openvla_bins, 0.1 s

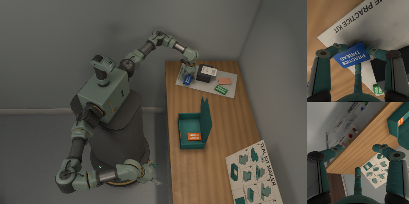R 2 398 1299, 44 38 81, 84 -50 -23, 81, tips 0 -49 146, 42 24 147, -42 24 147. L 278 -195 1920, 0 57 82, 31 -78 54, 53, tips 0 31 145, 33 -17 146, -31 -16 146. Base. Camera 2356, 0 -57 -82

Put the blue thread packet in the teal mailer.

128 128 128 128 128 128 147 128 128 128 128 128 128 128 128 128 128 121 118 128 128 128 68 128 128 128 128 127 128 129 128 128 128 128 128
